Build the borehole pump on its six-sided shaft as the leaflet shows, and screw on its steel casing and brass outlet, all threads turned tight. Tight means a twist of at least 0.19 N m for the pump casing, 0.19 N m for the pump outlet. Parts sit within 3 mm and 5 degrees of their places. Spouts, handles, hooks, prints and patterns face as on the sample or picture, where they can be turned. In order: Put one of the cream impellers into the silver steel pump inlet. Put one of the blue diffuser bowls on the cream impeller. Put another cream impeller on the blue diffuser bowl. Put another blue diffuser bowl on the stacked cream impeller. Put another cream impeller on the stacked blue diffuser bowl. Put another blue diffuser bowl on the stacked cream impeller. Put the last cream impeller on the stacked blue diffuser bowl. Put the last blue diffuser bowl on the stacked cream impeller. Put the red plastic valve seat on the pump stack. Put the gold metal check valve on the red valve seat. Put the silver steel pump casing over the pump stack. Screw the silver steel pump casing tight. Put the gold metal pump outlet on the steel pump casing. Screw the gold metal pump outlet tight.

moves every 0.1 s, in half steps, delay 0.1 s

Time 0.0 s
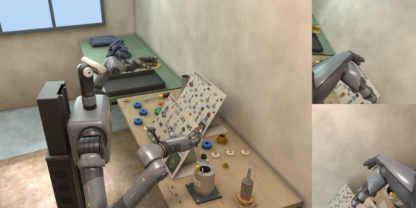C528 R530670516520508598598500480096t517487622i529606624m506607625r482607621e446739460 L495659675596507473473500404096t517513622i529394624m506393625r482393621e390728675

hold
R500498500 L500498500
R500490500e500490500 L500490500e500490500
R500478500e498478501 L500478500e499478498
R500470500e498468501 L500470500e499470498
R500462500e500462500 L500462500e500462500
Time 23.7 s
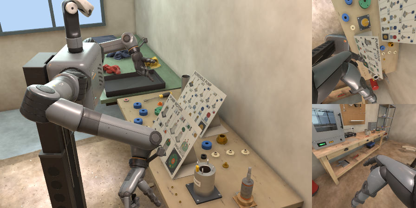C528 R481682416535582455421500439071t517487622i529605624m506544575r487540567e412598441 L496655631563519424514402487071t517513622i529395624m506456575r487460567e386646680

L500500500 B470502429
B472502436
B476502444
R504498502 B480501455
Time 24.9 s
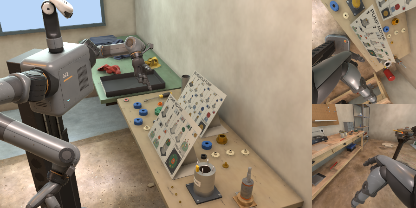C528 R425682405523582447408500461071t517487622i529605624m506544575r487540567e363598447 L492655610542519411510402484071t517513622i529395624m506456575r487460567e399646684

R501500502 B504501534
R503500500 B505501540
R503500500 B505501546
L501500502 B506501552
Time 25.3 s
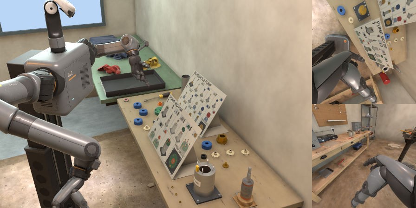C528 R445681410529582450413501451071t517487622i529605624m506544575r487540567e378598444 L489655621552519416512402485071t517513622i529395624m506456575r487460567e389646684

B507501557
B508501562
R501500502 B508501565
B508501569
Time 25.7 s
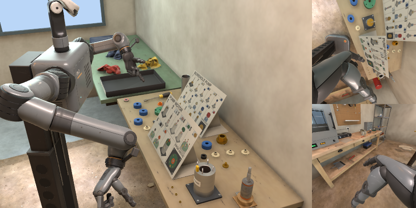C528 R477681423537582456424500436071t517487622i529605624m506544575r487540567e404598444 L481655639566519427514402488071t517513622i529395624m506456575r487460567e372646682

L498500501 B508501573
R500498500 B509501577
B510502579
B510502580
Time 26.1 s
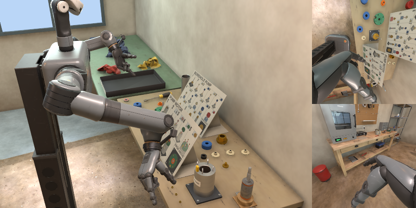C528 R517681452548582468443501418071t517487622i529605624m506544575r487540567e445598454 L464655661583519447517402492071t517513622i529395624m506456575r487460567e346646672

R503500503 B509502580
B509502580
B509502582
B509502582
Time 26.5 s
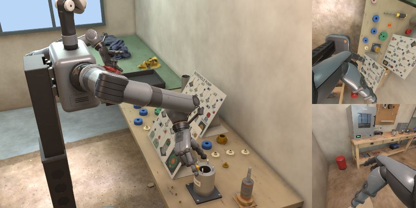C528 R548681488554582481466500406071t517487622i529605624m506544575r487540567e477598472 L444655677593519470518402496071t517513622i529395624m506456575r487460567e326646658

B509502580
B509502578
B509502575
R499500498 B508502572
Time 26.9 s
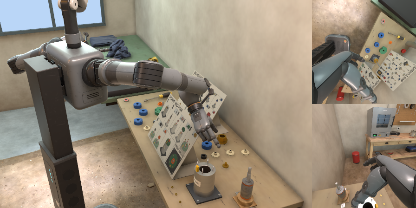C528 R566681524557582493487500401071t517487622i529605624m506544575r487540567e497598490 L424655686598519491519402500071t517513622i529395624m506456575r487460567e314646644

B508502569
B508502565
R495496497 B507502560
B506502557
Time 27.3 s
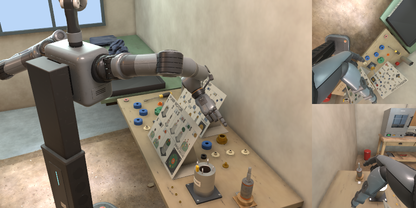C528 R575681566557582506510500400071t517487622i529605624m506544575r487540567e519598521 L400655691597518513518402505071t517513622i529395624m506456575r487460567e302646623

L504500502 B506502553
B505502547
R499500498 B504502540
B503502534
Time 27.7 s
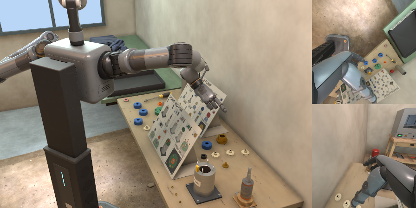C528 R577682591556582513523500403071t517487622i529605624m506544575r487540567e526598536 L387655692595519526517402507071t517513622i529395624m506456575r487460567e299646612

R499498496 L500498497 B502502529
R500500497 B502502522
B501502516
R502500499 B500502508
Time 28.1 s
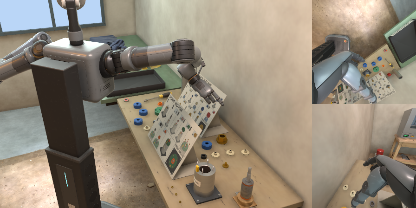C528 R576681605555582518530500405071t517487622i529605624m506544575r487540567e530598548 L379655691592519533517402508071t517513622i529395624m506456575r487460567e297646604

hold
hold
R499500498 L500500500
hold
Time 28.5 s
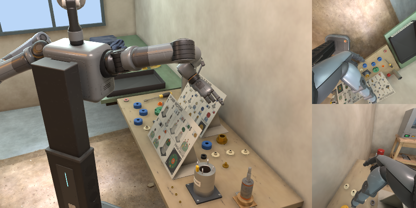C528 R576681605555582518531500405071t517487622i529605624m506544575r487540567e530598549 L378655690592519534517402509071t517513622i529395624m506456575r487460567e296646603

hold
hold
hold
B500500500
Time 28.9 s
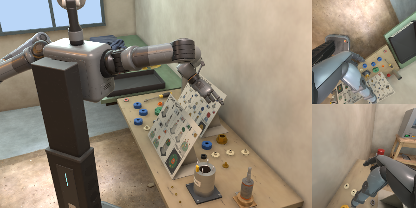C528 R576681606555582518531500405071t517487622i529605624m506544575r487540567e530598549 L378655691592519534517402509071t517513622i529395624m506456575r487460567e296646603

hold
L503500503496496495500
L509500508494492489500
L515498511490488482500
